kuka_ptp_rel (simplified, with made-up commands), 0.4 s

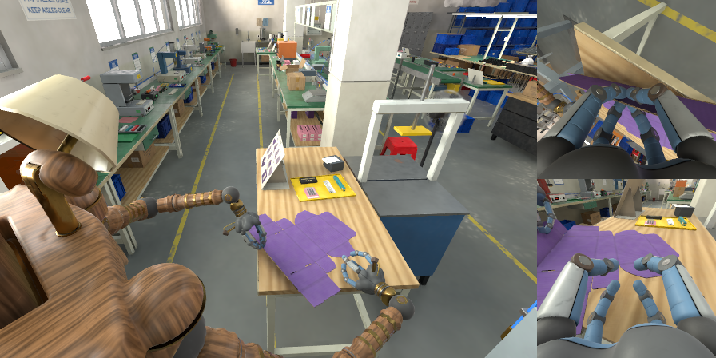R joints 52 43 -46 61 107 -77 51, 829 -345 76, 44 88 -20, 57 -44 -69, 44, tips 0 -32 179, 32 0 179, 0 32 178, -32 0 179. L joints 49 59 -86 109 78 -72 -16, 643 26 74, 6 -58 -81, -31 76 -56, 3, tips 0 12 177, 11 1 177, -1 -11 177, -11 -2 178. Torso joints 283. Base. Camera 0 -567 1019, 64 54 -54, 64 -77 0

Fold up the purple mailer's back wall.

R: PTP_REL {A1 0.09, A2 -0.09, A3 -0.06, A4 0.32, A5 -0.10, A6 0.07, A7 0.17}
R: GRIP(43.6)
L: PTP_REL {A1 0.15, A2 -0.02, A3 -0.01, A4 0.11, A5 0.03, A6 0.00, A7 -0.05}
L: GRIP(0.0)
SET_base({forward -10.4, left -72.4, turn_left 4.05})
